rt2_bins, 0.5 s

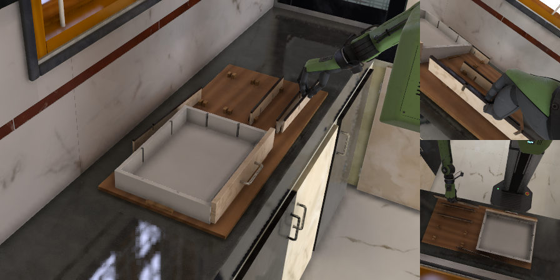R 394 -443 83, 18 6 -98, 98 11 18, 0, tips 16 39 123, 23 55 125, 4 52 124, -13 49 122. Base. Camera 34 1161 1017, 32 -76 -57, -91 -42 5

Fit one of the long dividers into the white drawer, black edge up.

0 127 128 167 128 127 128 255 128 128 128 128 128 128 128 128 128 128 128 128 128 128 128
